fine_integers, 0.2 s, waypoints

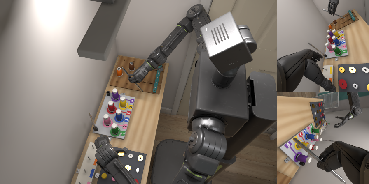R 428 -227 199, 69 -11 -71, 15 99 -1, 6, tips 13 28 105, 18 47 106, 3 47 105, -11 47 102, -23 43 92. L 451 188 196, 0 0 -100, -57 82 0, 81, tips 13 10 103, 18 -89 104, 3 -89 105, -11 -90 102, -24 -88 86. Base. Camera 236 504 1201, 12 -54 -83, -98 -21 0
42755,-22718,19940,1793,23598,-850,617,1267,2814,10482,1777,4707,10602,304,4675,10513,-1062,4656,10188,-2348,4252,9193,45148,18753,19612,9451,-29935,-44,8060,1262,1030,10331,1775,-8900,10427,335,-8949,10526,-1056,-9013,10209,-2368,-8785,8576,0,0,0

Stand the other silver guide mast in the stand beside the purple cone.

45552,-23091,22113,1991,21406,-1261,0,1289,3352,10351,1700,4374,10453,312,4574,10467,-1057,4632,10176,-2343,4248,9193,45166,18772,19599,9452,-29934,-39,8060,1259,1028,10332,1775,-8898,10428,335,-8947,10526,-1057,-9014,10208,-2368,-8783,8577,-3,-1,0
